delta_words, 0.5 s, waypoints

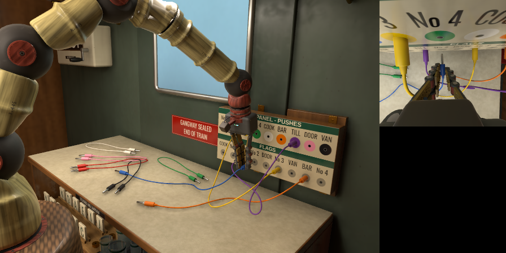R 187 365 922, 15 98 15, 72 0 -69, 14. Base. Camera 486, 0 25 97, 100 -1 0

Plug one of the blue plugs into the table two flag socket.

R right 9 up 1 away 10 tipnear 1 cw 1 tipleft 1 close 14 B500500500
